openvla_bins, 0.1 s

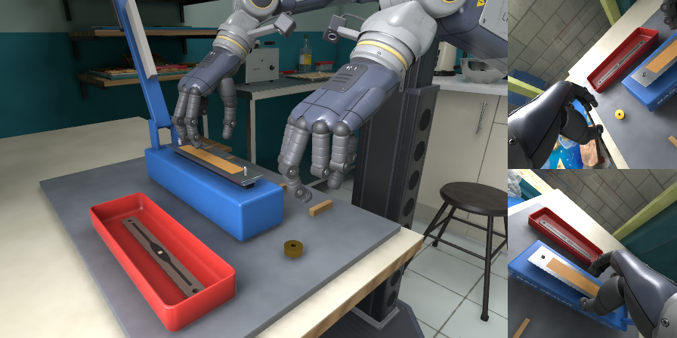R -72 -57 550, 1 93 37, -76 25 -60, 48, tips 15 15 125, 23 78 126, 6 78 125, -10 41 64, -22 40 58. L 75 17 384, 1 93 38, 87 -19 46, 34, tips 14 -23 124, 23 -71 126, 7 -71 125, -10 -40 66, -21 -39 59. Base. Camera 286, -1 -93 -38

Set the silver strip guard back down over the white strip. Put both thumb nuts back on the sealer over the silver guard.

134 121 141 128 120 125 130 128 128 128 128 128 128 128 128 128 128 128 128 128 128 128 125 133 133 128 121 125 89 128 128 128 128 128 128 128 128 128 128 128 128 128 128 128 128 128 128
